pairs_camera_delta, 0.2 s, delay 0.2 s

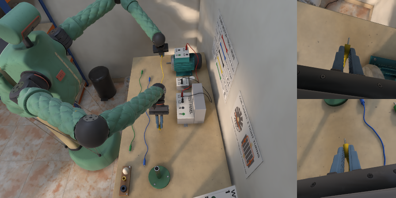R 65 158 1106, 5 99 15, -98 2 20, 11. L 105 -344 1474, 17 27 95, 99 -7 -16, 12. Base. Camera 1842, -13 -61 -78

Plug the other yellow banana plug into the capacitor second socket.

R: position x=-9 y=-74 z=-52 rotation rx=+8.7 ry=+10.3 rz=+0.0 grip=-11 | L: position x=+6 y=-65 z=-91 rotation rx=-12.7 ry=+1.2 rz=-6.5 grip=-11 | base forward=+0 left=+0 turn_left=+0.0
